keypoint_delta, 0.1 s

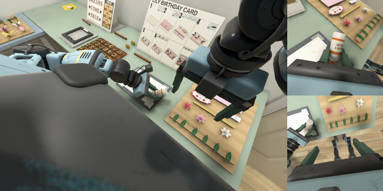R 133 237 136, 0 100 0, 74 0 -67, 110. L 64 439 289, 74 66 -8, -12 1 -99, 33. Base. Head 42 57. Camera 469, 0 84 54, 100 0 0

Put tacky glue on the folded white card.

R500500500 L500502501504500532497500467 B500500500
